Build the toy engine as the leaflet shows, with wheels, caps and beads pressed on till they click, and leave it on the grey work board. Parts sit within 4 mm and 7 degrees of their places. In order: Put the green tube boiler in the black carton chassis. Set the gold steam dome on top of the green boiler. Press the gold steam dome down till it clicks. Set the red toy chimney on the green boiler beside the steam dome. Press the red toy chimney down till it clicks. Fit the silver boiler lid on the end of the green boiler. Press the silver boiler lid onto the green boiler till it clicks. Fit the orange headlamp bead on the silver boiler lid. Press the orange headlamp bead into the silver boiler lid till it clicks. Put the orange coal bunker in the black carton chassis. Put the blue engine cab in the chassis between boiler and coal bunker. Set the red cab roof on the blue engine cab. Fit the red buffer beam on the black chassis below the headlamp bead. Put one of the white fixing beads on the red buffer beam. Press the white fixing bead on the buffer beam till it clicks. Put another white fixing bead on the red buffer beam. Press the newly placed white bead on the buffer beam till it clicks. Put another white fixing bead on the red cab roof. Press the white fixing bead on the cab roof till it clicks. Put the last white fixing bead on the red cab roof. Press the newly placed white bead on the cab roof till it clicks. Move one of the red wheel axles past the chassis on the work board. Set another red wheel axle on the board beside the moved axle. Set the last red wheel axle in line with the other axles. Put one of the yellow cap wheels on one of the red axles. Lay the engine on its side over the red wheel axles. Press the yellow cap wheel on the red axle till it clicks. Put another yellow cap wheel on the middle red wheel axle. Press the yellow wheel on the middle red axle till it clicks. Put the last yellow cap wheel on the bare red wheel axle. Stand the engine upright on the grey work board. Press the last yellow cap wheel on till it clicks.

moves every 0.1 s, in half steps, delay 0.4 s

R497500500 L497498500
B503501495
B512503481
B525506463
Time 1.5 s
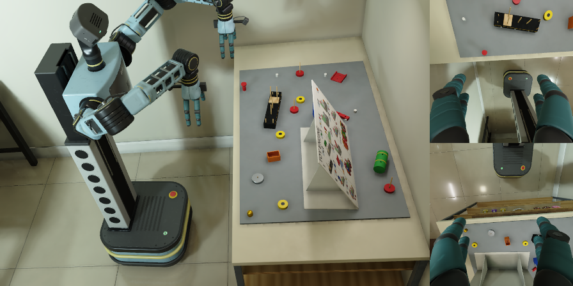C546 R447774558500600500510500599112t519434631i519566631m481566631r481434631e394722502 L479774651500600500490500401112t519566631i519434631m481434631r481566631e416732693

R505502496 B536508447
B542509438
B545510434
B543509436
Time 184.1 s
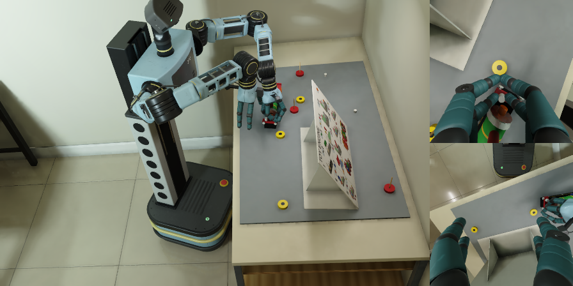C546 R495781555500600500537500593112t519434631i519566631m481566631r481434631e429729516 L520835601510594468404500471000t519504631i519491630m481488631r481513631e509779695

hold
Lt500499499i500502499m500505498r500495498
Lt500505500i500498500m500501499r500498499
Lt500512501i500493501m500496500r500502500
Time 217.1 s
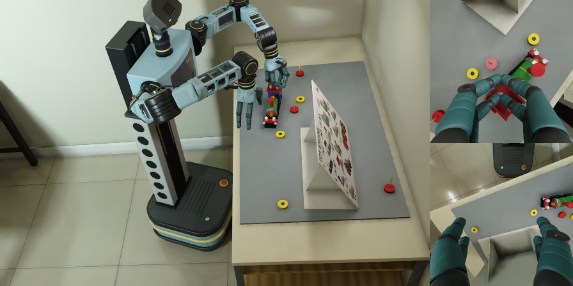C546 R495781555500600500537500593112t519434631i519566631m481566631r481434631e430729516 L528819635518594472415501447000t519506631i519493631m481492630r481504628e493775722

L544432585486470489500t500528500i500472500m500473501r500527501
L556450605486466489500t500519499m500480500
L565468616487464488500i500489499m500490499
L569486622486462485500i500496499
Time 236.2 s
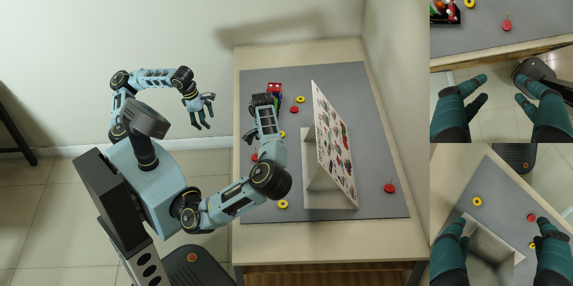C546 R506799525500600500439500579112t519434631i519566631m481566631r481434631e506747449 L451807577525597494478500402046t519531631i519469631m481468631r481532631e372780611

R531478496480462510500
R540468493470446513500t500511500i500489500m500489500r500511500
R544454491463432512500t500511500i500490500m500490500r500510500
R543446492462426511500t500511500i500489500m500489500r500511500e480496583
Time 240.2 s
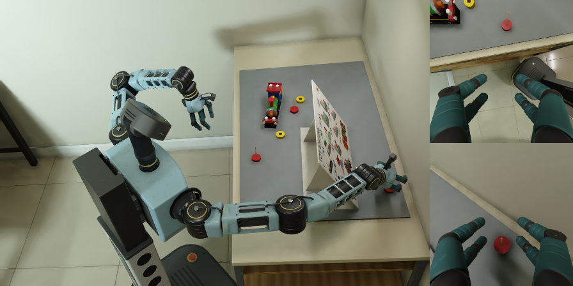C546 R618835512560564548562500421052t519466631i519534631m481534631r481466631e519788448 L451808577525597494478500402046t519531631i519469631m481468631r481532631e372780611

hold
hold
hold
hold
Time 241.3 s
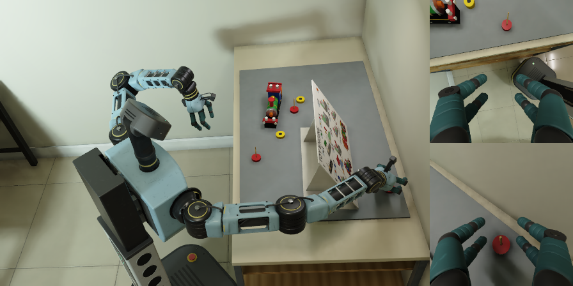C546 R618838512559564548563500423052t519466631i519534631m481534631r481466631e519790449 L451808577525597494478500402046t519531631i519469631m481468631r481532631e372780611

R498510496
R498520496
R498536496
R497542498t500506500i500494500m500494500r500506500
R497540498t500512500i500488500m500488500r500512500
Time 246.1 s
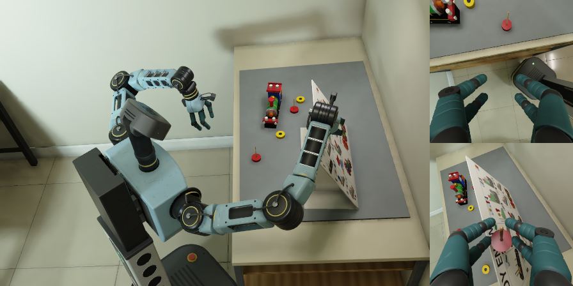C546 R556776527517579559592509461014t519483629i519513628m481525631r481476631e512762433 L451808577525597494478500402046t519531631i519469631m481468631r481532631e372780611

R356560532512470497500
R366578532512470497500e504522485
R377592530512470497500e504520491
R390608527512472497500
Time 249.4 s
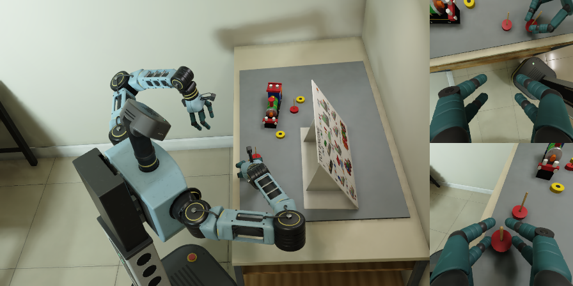C546 R489841543483564575598500522014t519483629i519513628m481525631r481476631e516783431 L451808577525597494478500402046t519531631i519469631m481468631r481532631e372780611

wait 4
R495502506501500498500
R494506515
R490512527503500500500
R487514530
R489516524503500500500
R492516514
R496514505
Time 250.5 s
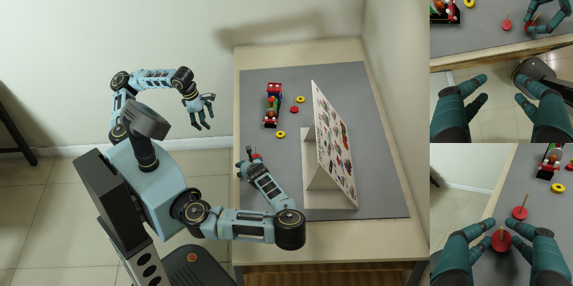C546 R489842545483564575598500522014t519483629i519513628m481525631r481476631e517784432 L451808577525597494478500402046t519531631i519469631m481468631r481532631e372780611

R497512500
R498510499
hold
R498504499
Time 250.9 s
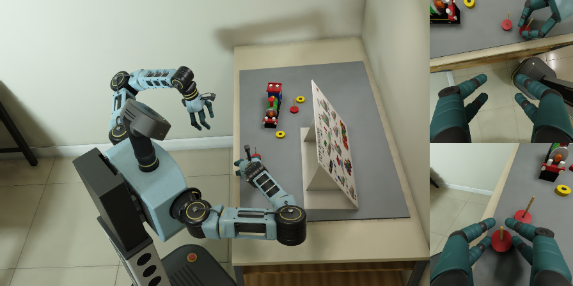C546 R487844549483563576598499522014t519483629i519513628m481525631r481476631e518786437 L451808577525597494478500402046t519531631i519469631m481468631r481532631e372780611

hold
hold
hold
hold
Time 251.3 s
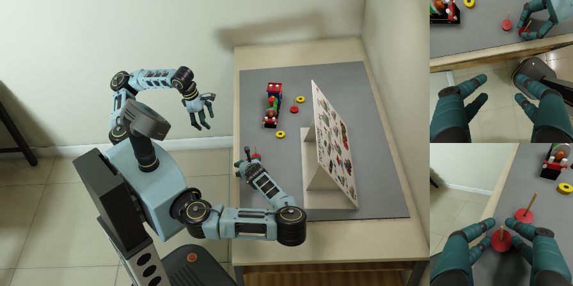C546 R487846549483563576598499522014t519483629i519513628m481525631r481476631e518788437 L451808577525597494478500402046t519531631i519469631m481468631r481532631e372780611

Rm500488497
Rt500496501i500504501m500493498r500507498
Rt500490502i500512503m500501500r500499500
Rt500486502i500518503m500507500r500493500
Rt500488501m500507500r500492500
Rm500507500r500491501
Rm500504500r500492501
Rm500501500r500493501
Rr500493501
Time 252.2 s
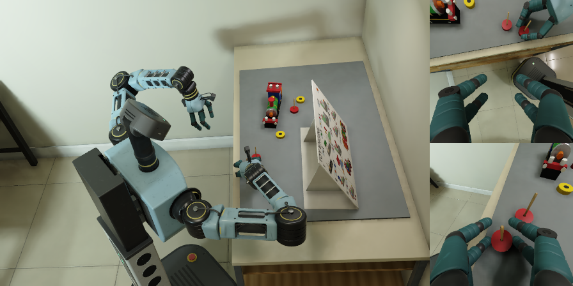C546 R487846549483563576598499522031t519475631i519522630m481527631r481475630e518788437 L451808577525597494478500402046t519531631i519469631m481468631r481532631e372780611

hold
Rr500497500
Rr500502500
hold
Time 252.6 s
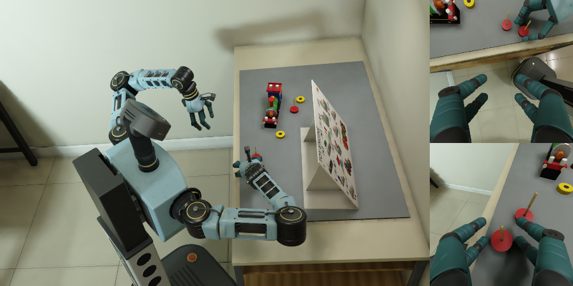C546 R487846549483563576598499522047t519468631i519531631m481533631r481469631e518788437 L451808577525597494478500402046t519532631i519469631m481468631r481532631e372780611

Rr500503500
hold
R498496499
R498486499
R498468499e500472497
R498444499
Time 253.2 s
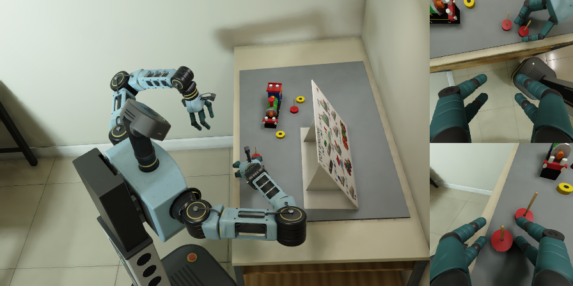C546 R487846549484563576598499522047t519468631i519531631m481533631r481467631e518788437 L451808577525597494478500402046t519531631i519469631m481468631r481532631e372780611

R498422499t500498500i500503500m500502500r500499500
R498402499
R498396499
R498398499i500501500
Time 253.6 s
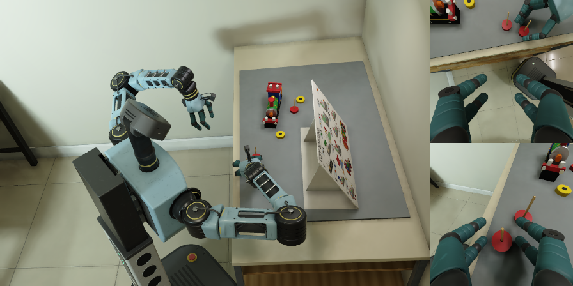C546 R487843549483563576598499522047t519468631i519531631m481532631r481467631e518787437 L451808577525597494478500402046t519531631i519469631m481468631r481532631e372780611

R498416499
R498436499
R498460499
R498480499
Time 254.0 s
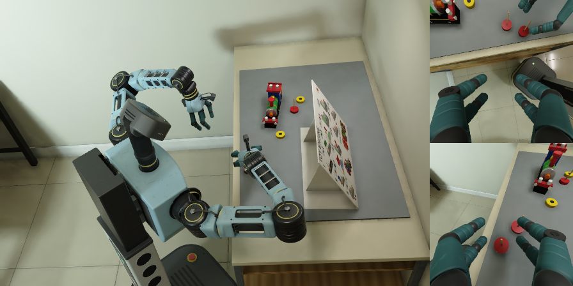C546 R487828549484563576598499522051t519466631i519534631m481534631r481467631e517779435 L451808577525597494478500402046t519531631i519469631m481468631r481532631e372780611

hold
hold
R498498499
hold
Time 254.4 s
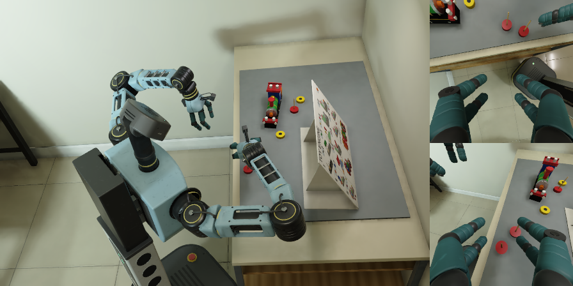C546 R487818549484563576598499522051t519466631i519534631m481534631r481466631e516774433 L451808577525597494478500402046t519531631i519469631m481468631r481532631e372780611

B501501499
B505507493
B514519482
B524532471
B532541463
B534543460
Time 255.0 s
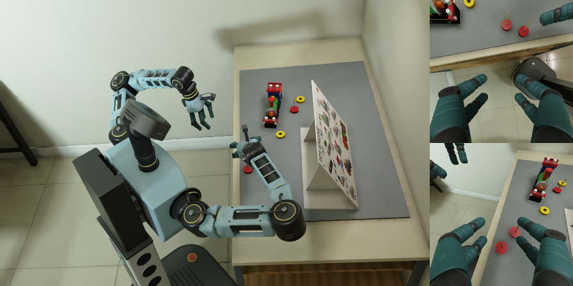C546 R487818549484563576598499522051t519466631i519534631m481534631r481466631e516774433 L451808577525597494478500402046t519532631i519469631m481468631r481532631e372780611

B532541462
B526533469
B516521480
B507510490
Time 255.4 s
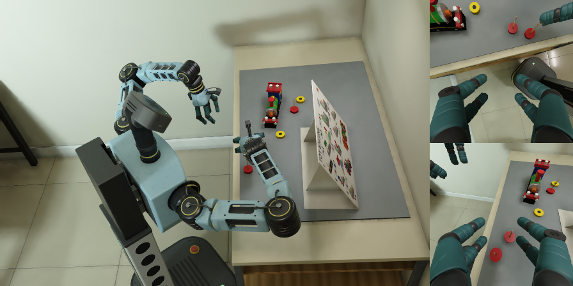C546 R492818556489563577599499515051t519466631i519534631m481534631r481466631e512774440 L457808587525597492471500404046t519531631i519469631m481468631r481532631e381781627

B505511490
B511522481
B519536469
B524546462
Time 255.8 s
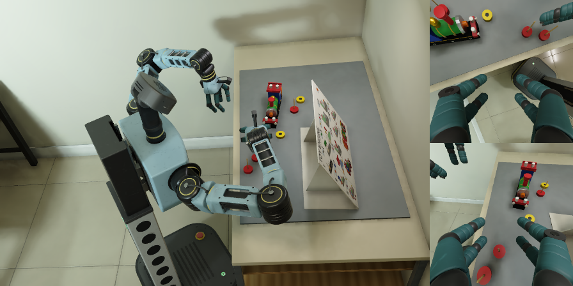C546 R499818567496564577600499506051t519466631i519534631m481534631r481466631e507774447 L467808601524597490462499407046t519531631i519469631m481468631r481532631e395780646

B526549460
B524545463
B519536470
B511522481
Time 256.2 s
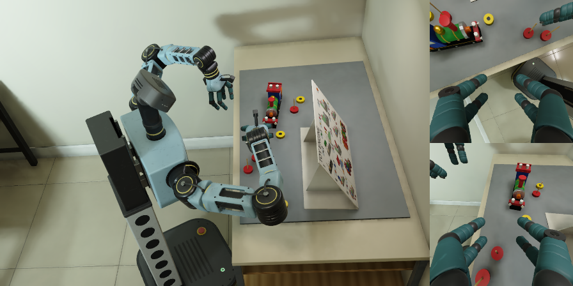C546 R501817568500563578600499500051t519466631i519534631m481534631r481466631e504774451 L471807604523597490457501410046t519532631i519469631m481468631r481532631e402781656

hold
hold
hold
hold
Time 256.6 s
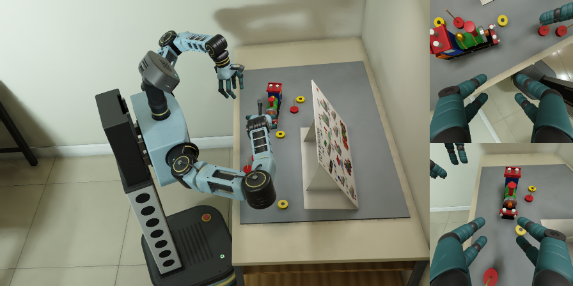C546 R506818581508564577599499490051t519466631i519534631m481534631r481466631e496774462 L481808620522597486448499415046t519531631i519469631m481468631r481532631e417780676

hold
hold
hold
hold
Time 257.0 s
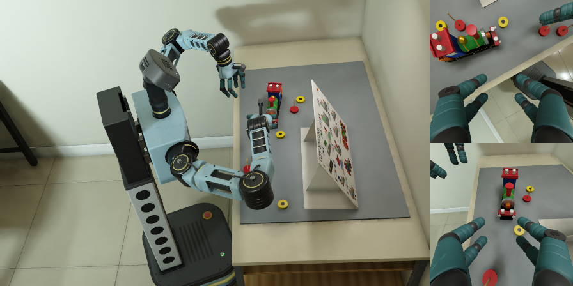C546 R507817580510563577599499488051t519466631i519534631m481534631r481466631e495774463 L482807620522597486447500415046t519532631i519469631m481468631r481532631e419780678

hold
hold
R507492510503502500500
R520482523508502499500
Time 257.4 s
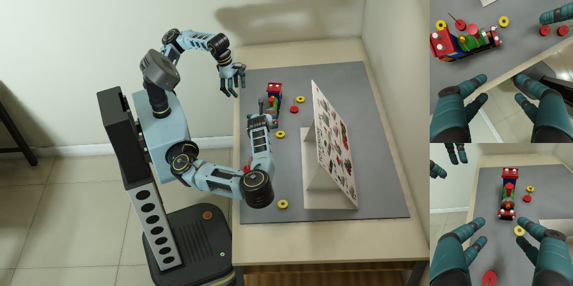C546 R507818581509563577599499488051t519466631i519534631m481534631r481466631e496774463 L482808621522597486447500415046t519531631i519469631m481468631r481532631e419781678

R545474544514504498500
R569472562520504497500
R588474579520504497500
R601476588518504496500
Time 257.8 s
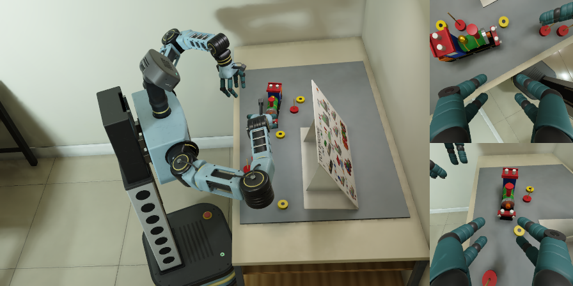C546 R507817581510563577599499488051t519466631i519534631m481534631r481466631e496774463 L482808620522597486447500415046t519531631i519469631m481468631r481532631e419780678

R599476594512504497500e538508593
R594474598
R583474602503502500500
R574478605497500500500
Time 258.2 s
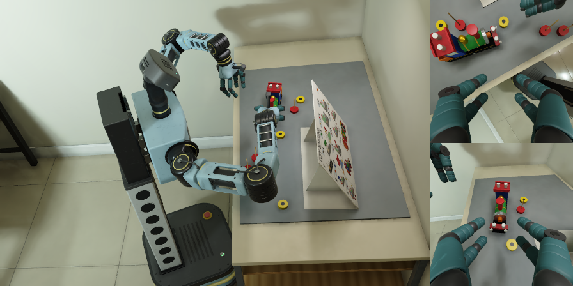C546 R517813591511556582599500486051t519466631i519534631m481534631r481466631e500775470 L482808620522597486447500415046t519531631i519469631m481468631r481532631e419780678

R562498607493498500500
R553524602489498502500
R537562588486496502500
R524590568486496502500
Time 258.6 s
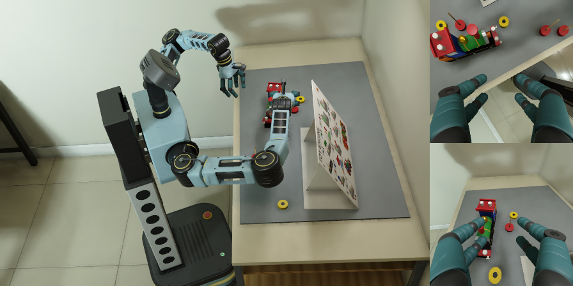C546 R533809607513552584599499485051t519466631i519534631m481534631r481466631e506777486 L482808621522597486447500415046t519531631i519469631m481468631r481532631e419780678

R510604543487496500500
R504604525490498500500
R500592510493500500500
R498580503494500501500
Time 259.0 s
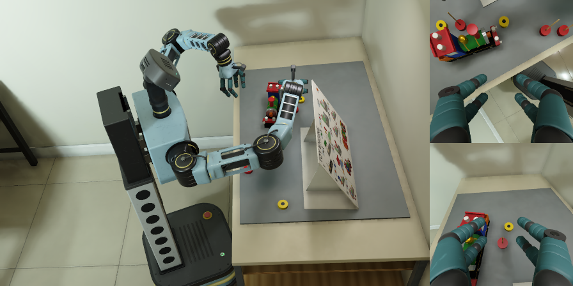C546 R542812623510557581599500487051t519466631i519534631m481534631r481466631e507781508 L482808621522597486447500415046t519532631i519469631m481468631r481532631e419780678

R497560500
R496542499497500500500
R498522499
R497510498498500499500
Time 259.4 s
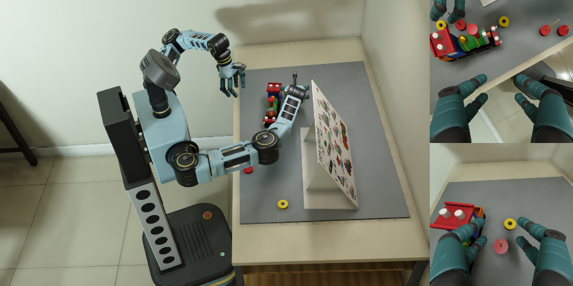C546 R544829630508563578599500490051t519466631i519534631m481534631r481466631e505789518 L482808621522597486447500415046t519531631i519469631m481468631r481532631e419780678

hold
hold
hold
hold
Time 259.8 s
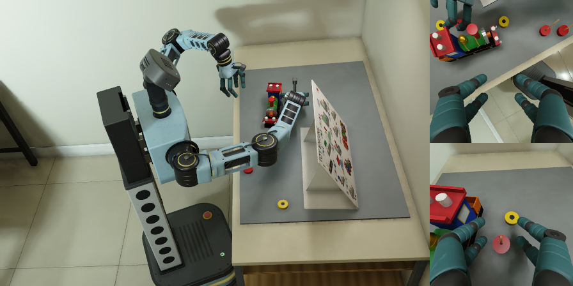C546 R543837630508564576599500490051t519466631i519534631m481534631r481466631e505793520 L482808621522597486447500415046t519531631i519469631m481468631r481532631e418780678

hold
hold
hold
R498498496
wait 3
R498506496
R498518496
R499534494
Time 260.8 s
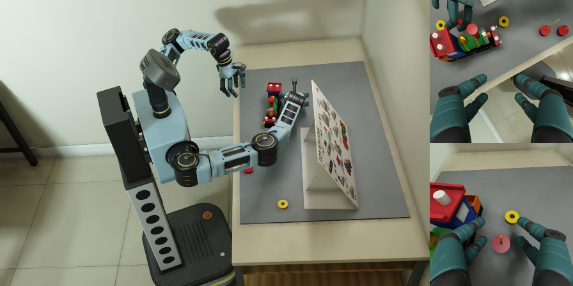C546 R543838630508564576599500490051t519466631i519534631m481534631r481466631e505793520 L482808621522597486447500415046t519531631i519469631m481468631r481532631e418781678

R501542496t500506500i500494500m500494500r500506500
R500538497t500512500i500488500m500488500r500512500
R500528497502500501500t500512500i500488500m500488500r500512500
Rt500511500i500489500m500489500r500511500
Rt500502499i500496499m500495499r500505498
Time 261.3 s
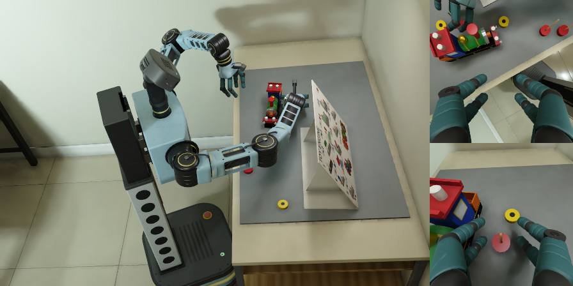C546 R544840630508564576599500490051t519466631i519534631m481534631r481466631e505795520 L482808621522597486447500415046t519531631i519469631m481468631r481532631e418781678

Rt500503498i500493497m500491497r500510496
Rt500504498i500491497m500487496r500514495
Ri500492497m500487496
hold
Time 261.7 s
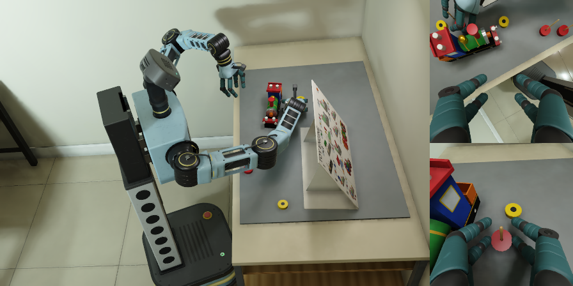C546 R544846630508564576599500490028t519478631i519523631m481525631r481475632e504798520 L482808621522597486447500415046t519531631i519469631m481468631r481532631e418780678

Ri500498499
hold
hold
hold
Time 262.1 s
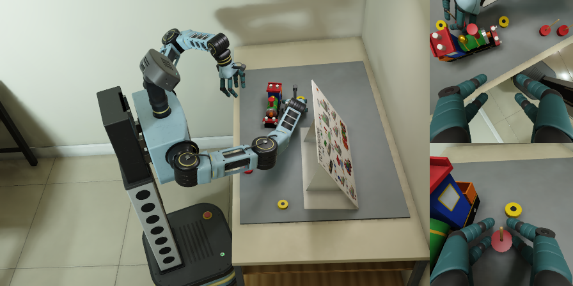C546 R544846629508564576599500490016t519483629i519515628m481525631r481476631e504798520 L482808621522597486447500415046t519531631i519469631m481468631r481532631e418781678

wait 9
R497492498
R498480496
R497458488497502500500
R495434476494508501500e512442474
R490412457492518501500
R481400436492528501500
R465406416493540502500
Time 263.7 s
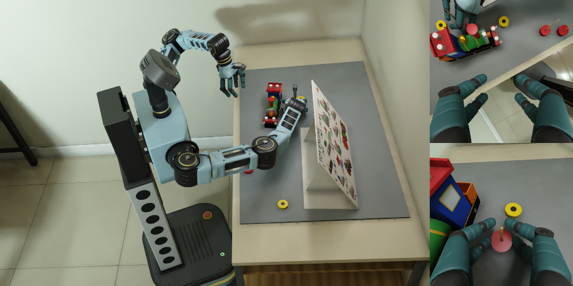C546 R544845629508564576599500490013t519484629i519513627m481525631r481476631e504798520 L482808621522597486447500415046t519531631i519469631m481468631r481532631e419781678

R449420404496548502500
R430442400502556501500
R413466400506560499500
R399488404508564496500
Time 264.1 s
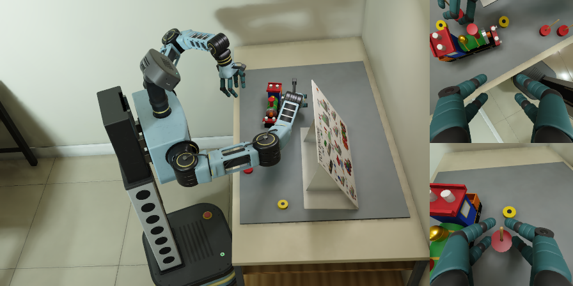C546 R543833624514567573598500482013t519484629i519513627m481525631r481476631e506785513 L482808621522597486447500415046t519531631i519469631m481468631r481532631e418780678

R393504412512566494500
R390516420513568490500
R390530427513570490500e504502545
R392544431509570492500
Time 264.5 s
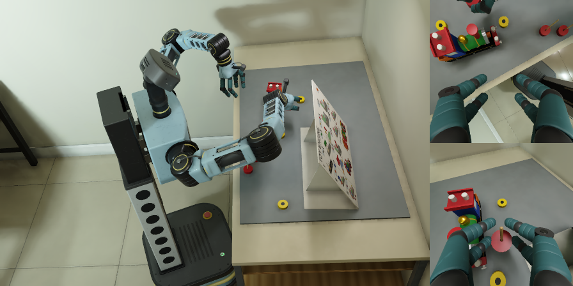C546 R534822608534567566589500454013t519484629i519513627m481525631r481476631e504764499 L482808621522597486447500415046t519531631i519469631m481468631r481532631e418781678

R400556437505570494500
R419564444498566499500
R440568453495558504500
R465568466494544508500
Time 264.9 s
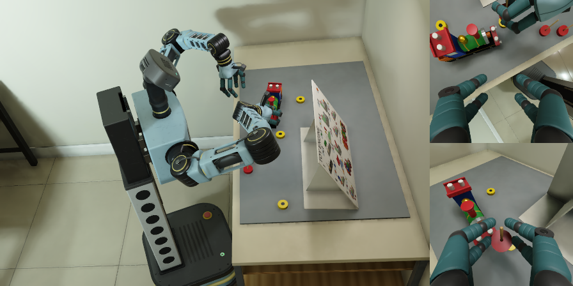C546 R517825594559562552566501425013t519484629i519513627m481525631r481476631e503762497 L482808620522597486447500415046t519531631i519469631m481468631r481532631e419781678

R482564477496530509500
R492554487
R496542492
R497528498
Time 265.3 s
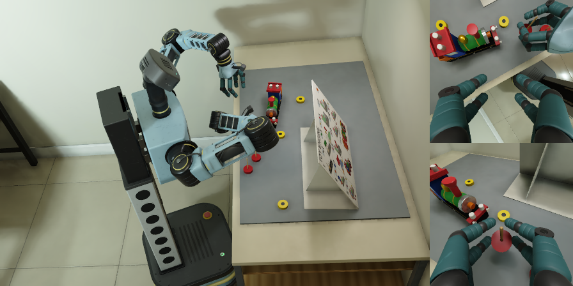C546 R504834584575560528534501406013t519484629i519513627m481525631r481476631e503767513 L482808621522597486447500415046t519531631i519469631m481468631r481532631e419780678

hold
R498506499
hold
hold
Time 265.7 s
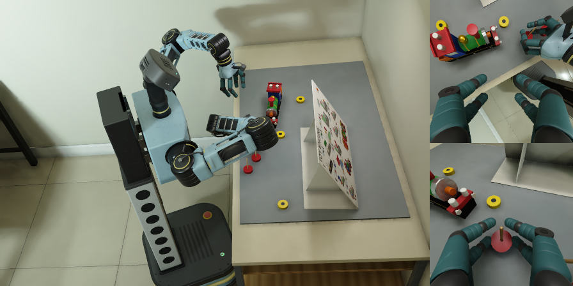C546 R502844581575564517522500402013t519484629i519513627m481525631r481476631e503773519 L482808621522597486447500415046t519531631i519469631m481468631r481532631e419780678

hold
Rt500499500
Rt500496501i500505502m500492498r500508498
Rt500490502i500513503m500500499r500499500
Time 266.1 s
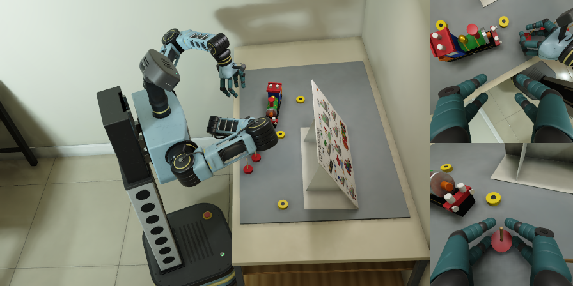C546 R502846581575564517522500402013t519484629i519513627m481525631r481476631e503774520 L482808621522597486447500415046t519531631i519469631m481468631r481532631e419780678

Rt500486502i500518503m500506500r500493500
Ri500515502m500507500r500493500
Rm500507500r500493500
Rm500503500r500497500
Rt500499500
hold
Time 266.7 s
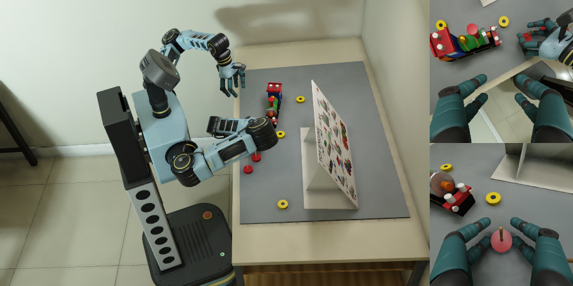C546 R502846581575564517522500402036t519473631i519525630m481527631r481473631e503774520 L482808621522597486447500415046t519531631i519469631m481468631r481532631e419780678

hold
R500492497
R498482499
R497458498499498502500
R496436499499494504500t500497500i500503500m500502500r500498500
R494412501497484510500
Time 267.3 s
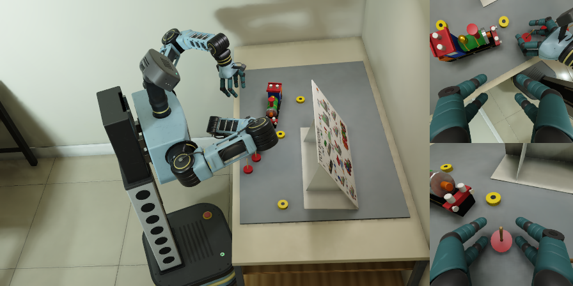C546 R502846581575564517522500402046t519469631i519531631m481532631r481468631e503774520 L482808621522597486447500415046t519531631i519469631m481468631r481532631e419780678

R496402505496472515500
R504414511494458518500
R512440517491446518500r500499500
R525474524491436516500
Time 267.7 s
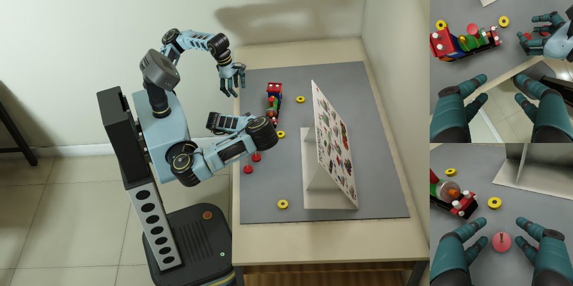C546 R502839582574565518524500403048t519468631i519532631m481532631r481468631e503771518 L482808621522597486447500415046t519531631i519469631m481468631r481532631e419780678

R537504528492430514500
R547522530494426511500e504526425
R553528532494422508500
R557526530496420505500
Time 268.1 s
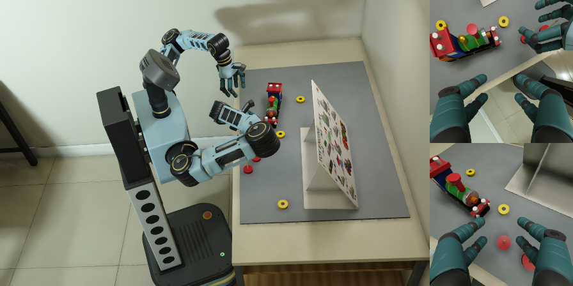C546 R502827584561573531546499411051t519466631i519534631m481534631r481467631e503764505 L482808621522597486447500415046t519531631i519469631m481468631r481532631e419780678

R560516530498420503500
R560506527503422500500
R559498522506424499500
R555498514511426498500
